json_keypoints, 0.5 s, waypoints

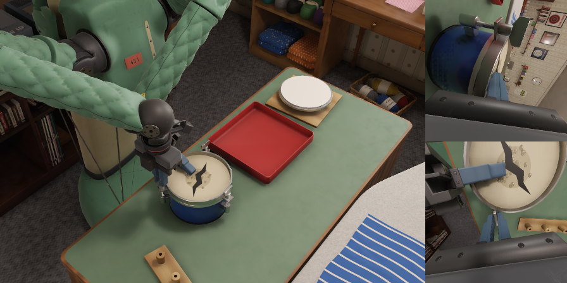R 603 -410 989, 0 0 -100, 100 -2 0, 9. L 627 -325 965, 95 -4 -32, 32 0 95, 0. Base. Camera 1177 -961 1926, -42 56 -71, 79 61 1
{"right": {"points": [602.7, -410.5, 1108.7, 588.1, -409.7, 988.7, 617.5, -410.3, 988.7]}, "left": {"points": [513.8, -319.7, 1003.6, 630.4, -325.1, 974.3, 624.0, -325.0, 955.4]}, "base": [0.0, 0.0, 0.000]}

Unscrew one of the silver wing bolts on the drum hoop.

{"right": {"points": [603.0, -412.2, 1108.2, 581.5, -430.0, 988.1, 624.0, -393.0, 988.2]}, "left": {"points": [514.9, -320.2, 996.6, 630.2, -325.4, 962.2, 622.9, -325.0, 943.6]}, "base": [-0.2, -0.3, 0.000]}
